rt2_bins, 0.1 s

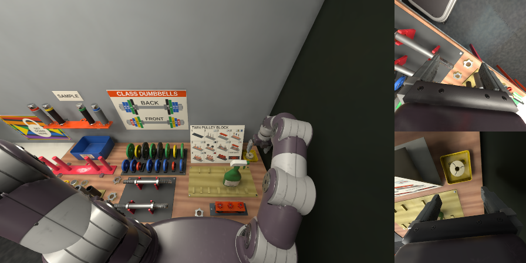R 519 -370 882, 0 -1 -100, -5 -100 1, 94. L 166 401 903, 0 0 -100, -42 91 0, 94. Base. Camera 24 0 1535, 71 0 -70, 0 -100 0

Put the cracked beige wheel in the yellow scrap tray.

1 128 128 128 128 128 128 0 128 128 128 128 128 128 0 128 128 128
